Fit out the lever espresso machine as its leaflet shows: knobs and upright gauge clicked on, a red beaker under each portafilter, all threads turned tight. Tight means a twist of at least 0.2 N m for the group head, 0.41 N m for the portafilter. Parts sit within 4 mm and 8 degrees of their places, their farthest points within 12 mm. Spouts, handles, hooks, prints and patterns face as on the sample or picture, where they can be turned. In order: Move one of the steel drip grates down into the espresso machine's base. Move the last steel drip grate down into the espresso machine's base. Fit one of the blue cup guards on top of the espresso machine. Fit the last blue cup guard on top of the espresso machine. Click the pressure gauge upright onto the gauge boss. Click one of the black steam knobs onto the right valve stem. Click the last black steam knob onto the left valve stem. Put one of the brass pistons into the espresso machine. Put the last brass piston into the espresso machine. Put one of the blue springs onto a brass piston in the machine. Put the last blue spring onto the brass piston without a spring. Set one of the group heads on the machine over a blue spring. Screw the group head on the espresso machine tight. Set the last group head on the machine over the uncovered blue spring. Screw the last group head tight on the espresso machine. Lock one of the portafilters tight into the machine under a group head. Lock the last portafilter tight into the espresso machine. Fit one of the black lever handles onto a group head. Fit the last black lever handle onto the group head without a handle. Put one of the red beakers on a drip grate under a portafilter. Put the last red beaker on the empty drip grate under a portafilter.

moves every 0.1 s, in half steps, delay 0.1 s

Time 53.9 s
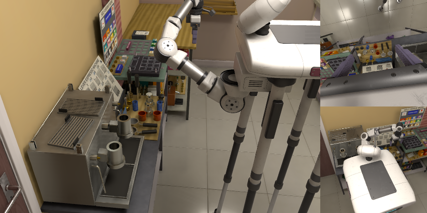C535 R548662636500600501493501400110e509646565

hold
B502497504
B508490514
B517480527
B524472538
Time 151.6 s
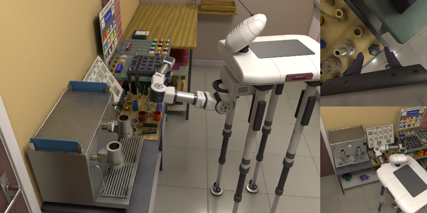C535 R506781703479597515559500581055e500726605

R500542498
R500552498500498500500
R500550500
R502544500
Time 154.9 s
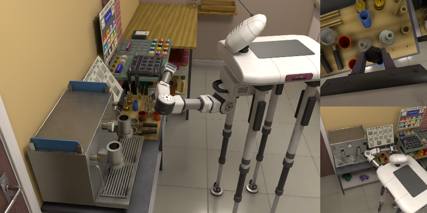C535 R493772665458590512514494599039e510721568

R474462398513466513500
R475464396515466513500
R477464396515466513500
R479464396517468513500
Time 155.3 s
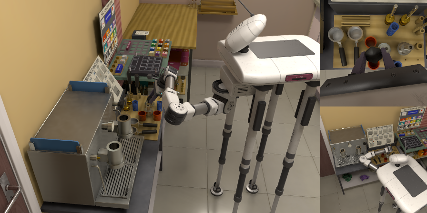C535 R487764643447584509490483598039e523720547

R479464396517468513500
R481466395517470513500
R481466395517470513500e588542435
R483466395519470515500
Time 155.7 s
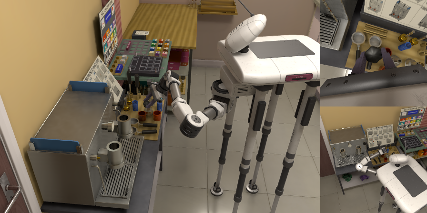C535 R483756621438578506470469590039e542726530

R485466395521472515500
R489468395521472515500
R489468393521472513500
R491470393521474513500
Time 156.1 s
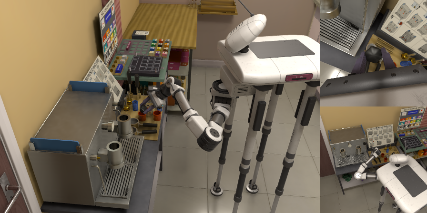C535 R479749598429570504457452576039e561736520

R491470393521476515500
R493470393523476515500
R493470393525476516500
R495472391525476516500
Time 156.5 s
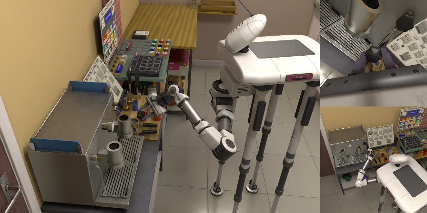C535 R477742576421562501450436558039e578748516

R495472391525478516500
R495474393525478516500
R493474393525478518500
R493476393527480518500
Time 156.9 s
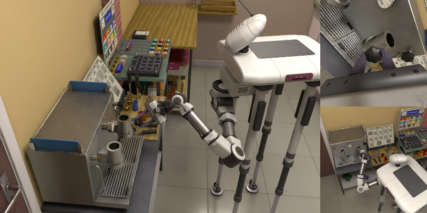C535 R475736552415553498450421536039e588759517

R493476391527480518500e521534509
R491478391529480518500
R489480393529482520500
R483482393531482520500
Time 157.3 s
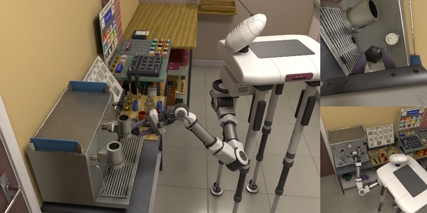C535 R473731529410542495457410511039e592767519

R479486392533482520500
R473488394535482522500
R462492397535484522500
R450498403537484522500
